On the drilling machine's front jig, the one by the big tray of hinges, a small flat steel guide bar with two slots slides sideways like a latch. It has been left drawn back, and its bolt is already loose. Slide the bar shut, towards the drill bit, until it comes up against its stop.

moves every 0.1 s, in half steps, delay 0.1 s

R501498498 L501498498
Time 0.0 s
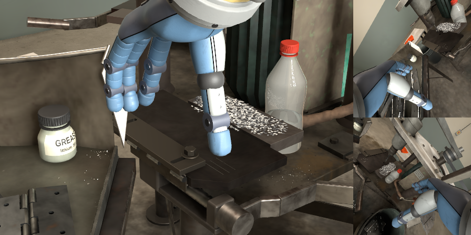C526 R581529414500600500440500580080t513490603i518589604m503590605r489590602e641427354 L497547351500600500561500420081t513510603i518411604m503411605r489410602e556434322

Lt506497501i500497499m500499500
Lt531478501i501492497m500492499r500497499
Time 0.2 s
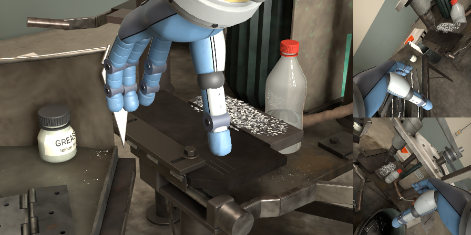C526 R581529414500600500440500580080t513490603i518589604m503590605r489590602e641427354 L498547351500600500561500420081t513510603i518411604m503411605r489410602e556434322

Lt549452489i503479488m500481496r499489496
Lt544430472i504473481m500470487r497477487
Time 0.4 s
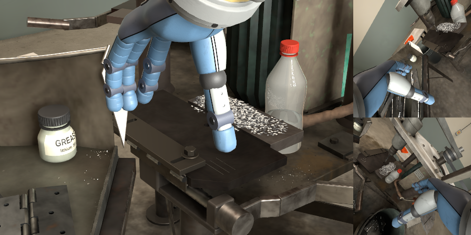C526 R581529414500600500440500580080t513490603i518589604m503590605r489590602e641427354 L497547351500600500561500420081t530501605i518407603m503406605r489409602e556434322

Lt512423460i504476481m500470483r496474483
Lt491443467i502485486m500483489
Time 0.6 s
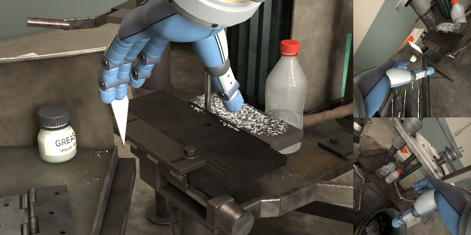C526 R581529414500600500440500580080t513490603i518589604m503590605r489590602e641427354 L497547351500600500561500420050t567446582i521385588m503382595r487390592e556434322

Li501497497m500492493r498492493
Li499503503r499497497
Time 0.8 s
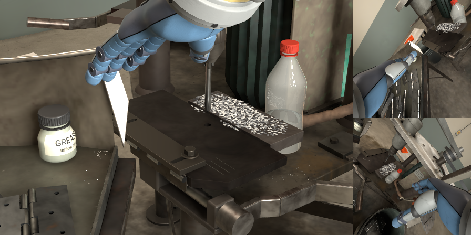C526 R581529414500600500440500580080t513490603i518589604m503590605r489590602e641427354 L497547351500600500561500420030t558421566i522380583m503375590r486382586e556434322

Lt495504504i494523518m500520512r500508507
Lt493517510i492550524m500561513r502543517
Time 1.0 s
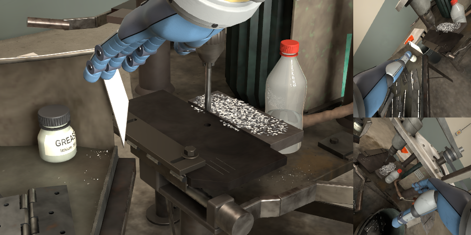C526 R581529414500600500440500580080t513490603i518589604m503590605r489590602e641427354 L497547351500600500561500420024t551415564i522383586m503375589r485381585e556434322

Lt485530510i493568518m501584486r505577499
Lt475538502i497555507m502568462r506575467
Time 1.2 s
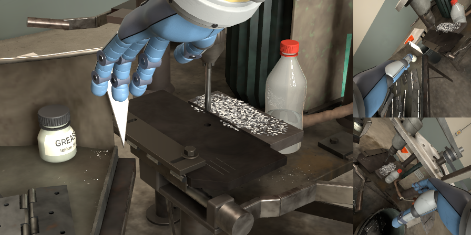C526 R581529414500600500440500580080t513490603i518589604m503590605r489590602e641427354 L497547351500600500561500420000t547424571i515411604m503412605r486404599e556434322

Lt475533497m502533460r505545458
Lt482522494r502513470
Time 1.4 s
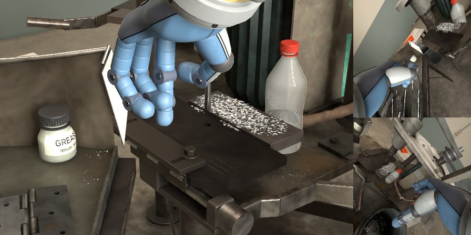C526 R581529414500600500440500580080t513490603i518589604m503590605r489590602e641427354 L498547351500600500561500420000t528451572i514452607m505462569r491465568e556434322

Lt491509497
Lt496503497i500503499r500500495
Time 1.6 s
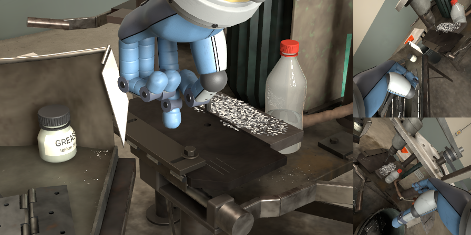C526 R581529414500600500440500580080t513490603i518589604m503590605r489590602e641427354 L497547351500600500561500420000t520461569i514455606m505463563r492466559e556434322

L504500514497500500500t498502498i501505498r500500496
L507504536491502498500
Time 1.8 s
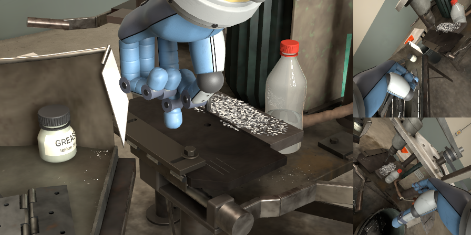C526 R581529414500600500440500580080t513490603i518589604m503590605r489590602e641427354 L498548352500600499561499420000t519461568i514457605m505463563r492466557e556434323

L510510557487504494500
L515518574484506495500i500501500
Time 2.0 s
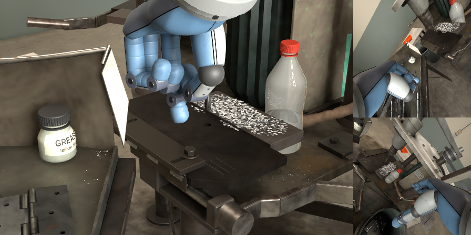C526 R581529414500600500440500580080t513490603i518589604m503590605r489590602e641427354 L498548356502600496560496420000t518462567i515459604m505463563r492466556e556434324

L517524581481506498500
L515528579480506502500
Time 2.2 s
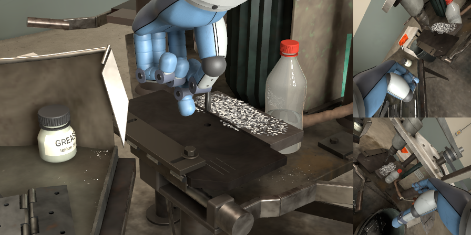C526 R581529414500600500440500580080t513490603i518589604m503590605r489590602e641427354 L500551364503599489558489419000t518463567i515459604m505463563r492466555e555435328

L514532578479504506500
L511536579482504509500
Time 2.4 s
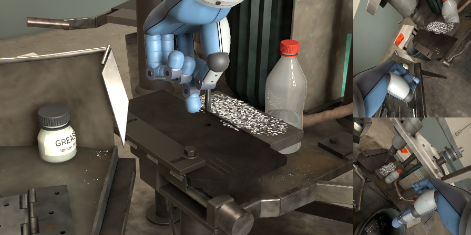C526 R581529414500600500440500580080t513490603i518589604m503590605r489590602e641427354 L502555375501598479556482419000t518463567i515460604m505463563r492466555e552438338

L505540579484506510500
L501542578487506513500e458540545
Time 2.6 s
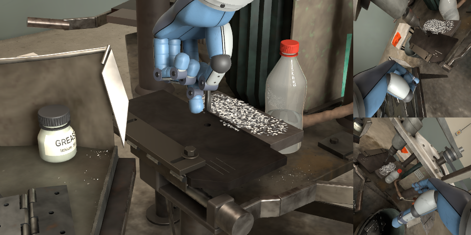C526 R581529414500600500440500580080t513490603i518589604m503590605r489590602e641427354 L502560383497596473555479419000t518463567i515460604m505463563r492466555e549441344

L493544575490508515500e448546535
L484544570496508517500
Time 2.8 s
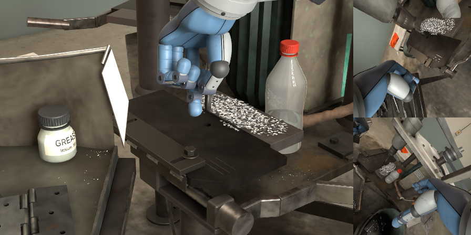C526 R581529414500600500440500580080t513490603i518589604m503590605r489590602e642427354 L501565392491595469554479419000t518463567i515460604m505463563r492466555e543446348

L480548566502510517500
L472550557507510516500
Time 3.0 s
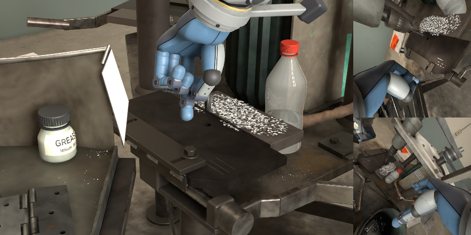C526 R581529414500600500440500580080t513490603i518589604m503590605r489590602e642427354 L499571399484594470552482417000t518463567i515460604m505463563r492466555e537452352

L464550548513512516500
L456550541519512515500
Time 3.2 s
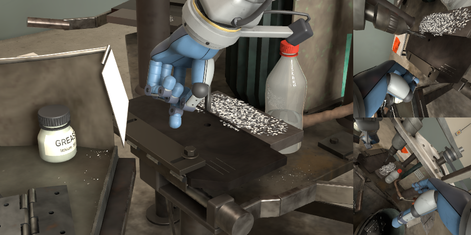C526 R581529414500600500440500580080t513490603i518589604m503590605r489590602e642427354 L495576405478594474550488414000t518463567i515460604m505463563r492466555e530460352

L455544533521512512500e421578464
L460534527521512512500e432572457
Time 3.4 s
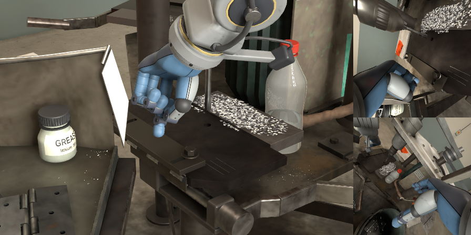C526 R581529414500600500440500580080t513490603i518589604m503590605r489590602e641427354 L489582409472595482546497411000t518463567i515460604m505463563r492466555e521468349

L471522520516508508500e453556466
L481512513510504503500e474536481
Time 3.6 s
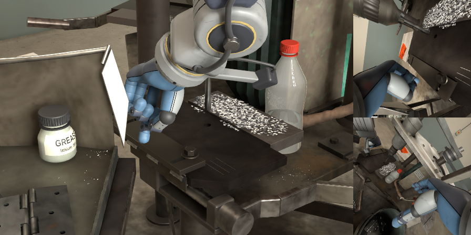C526 R581529414500600500440500580080t513490603i518589604m503590605r489590602e641427354 L486584411469594488544503410000t518463567i515460604m505463563r492466555e518472347

L489506507506502502500e486518491
hold
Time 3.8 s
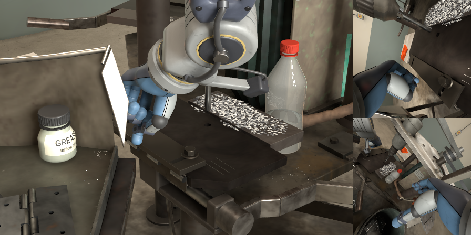C526 R581529414500600500440500580080t513490603i518589604m503590605r489590602e641427354 L484585413468594492543507410000t518463567i515460604m505463563r492466555e515476344

L500500500
L500500500500502500500
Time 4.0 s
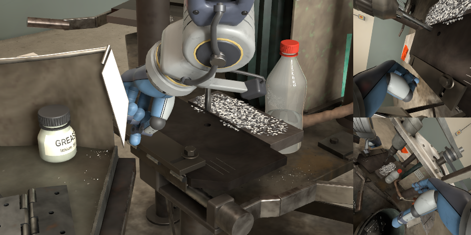C526 R581529414500600500440500580080t513490603i518589604m503590605r489590602e641426354 L484586413468594492543507410000t518463567i515460604m505463563r492466555e514477344

hold
hold
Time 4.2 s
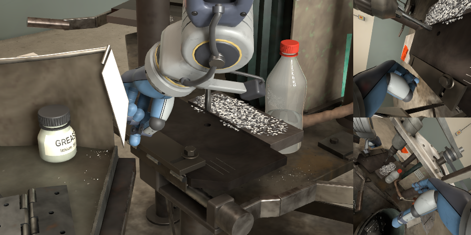C526 R581529414500600500440500580080t513490603i518589604m503590605r489590602e641426354 L484586413468594492542507410000t518463567i515460604m505463563r492466555e514477344

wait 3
L501496498
hold
hold
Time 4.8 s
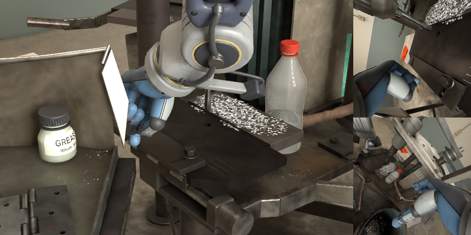C526 R581529414500600500440500580080t513490603i518589604m503590605r489590602e641426354 L484586413468594492542507410000t518463567i515460604m505463563r492466555e514477344

L503498500
L503500500
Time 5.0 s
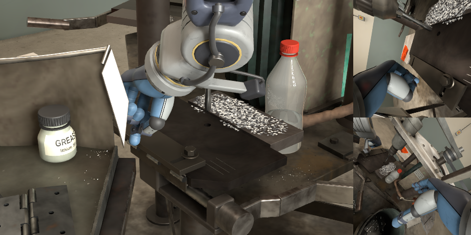C526 R581529414500600500440500580080t513490603i518589604m503590605r489590602e641426354 L484586413468594492542507410000t518463567i515460604m505463563r492466555e514477344

L503504500
L504506501
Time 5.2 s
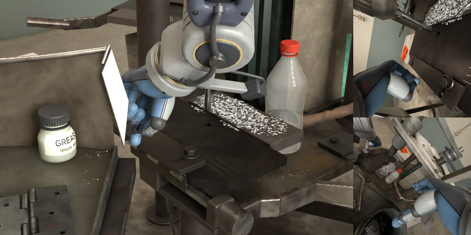C526 R581529414500600500440500580080t513490603i518589604m503590605r489590602e641426354 L484586413468594492542507410000t518463567i515460604m505463563r492466555e514477344

L507504504
L511500506
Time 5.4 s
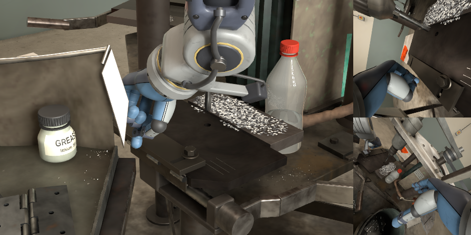C526 R581529414500600500440500580080t513490603i518589604m503590605r489590602e641426354 L485587413468594492542507410000t518463567i515460604m505463563r492466555e514478345

L511498506
L511498506
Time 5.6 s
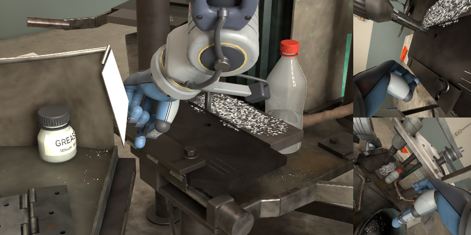C526 R581529414500600500440500580080t513490603i518589604m503590605r489590602e641426354 L486587414468594492542507410000t518463567i515460604m505463563r492466555e514478345

L511500506
L512500507
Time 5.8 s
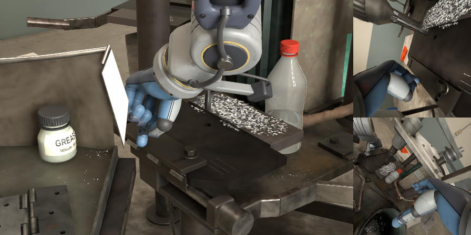C526 R581529414500600500440500580080t513490603i518589604m503590605r489590602e641426354 L486587414468594492542507410000t518463567i515460604m505463563r492466555e514477346

L512500507
L514500509
